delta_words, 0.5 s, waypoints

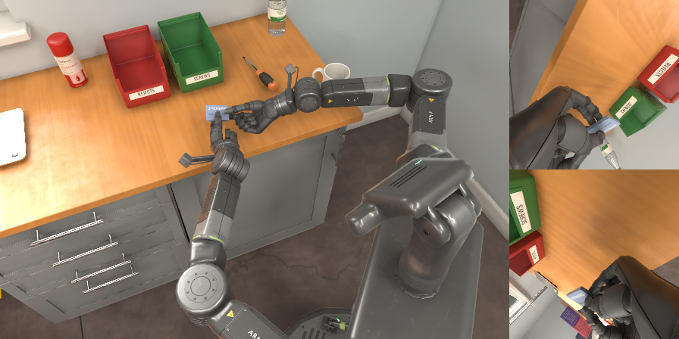R -91 800 778, -98 -17 -14, -19 97 15, 0, tips 15 39 125, 16 57 126, 6 44 65, -10 43 57, -22 41 52. L -122 799 755, -7 -20 98, 17 -97 -18, 15, tips 15 -32 124, 24 -61 125, 7 -62 126, -10 -42 60, -22 -41 54. Camera 902, -2 81 59, 100 3 0

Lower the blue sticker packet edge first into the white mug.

R down 1 away 1t501509497i501492498m500500500r500500500l500500500 L left 18 down 1 near 36 cw 1 open 15t500507500i500492500m499493500r500500504l500500503
